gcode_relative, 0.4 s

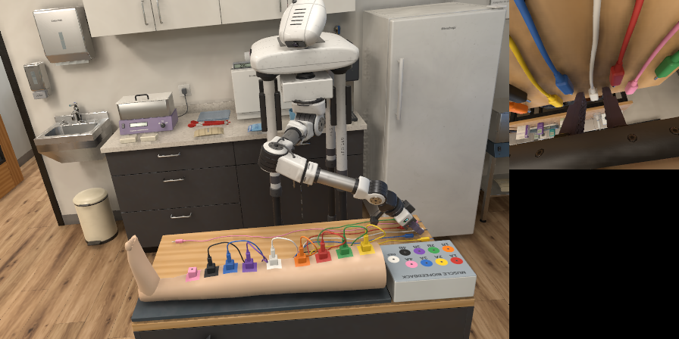R 651 315 876, -8 67 -74, -99 -11 1, 25. Base. Camera 1872 -174 1712, -91 -4 -42, 0 100 -9

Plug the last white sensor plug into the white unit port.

G91 G1 X-0.1 Y0.2 Z-0.6 A0.0 B0.0 C-0.5 S0.0
